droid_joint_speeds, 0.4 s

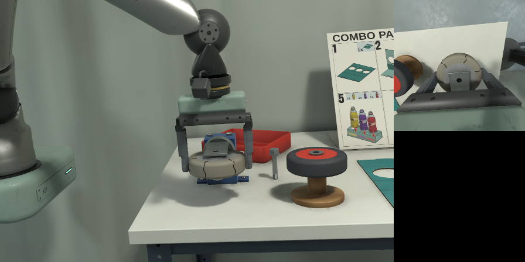R joints 55 40 51 101 -36 56 -80, 532 -160 72, 0 0 -100, -100 0 0, 99. Torso joints 483. Camera 599 -936 304, -12 97 -22, 99 11 -8

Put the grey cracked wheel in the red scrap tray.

[0.11, 0.05, -0.03, -0.11, 0.00, 0.05, -0.19, 0.19, 0.000]
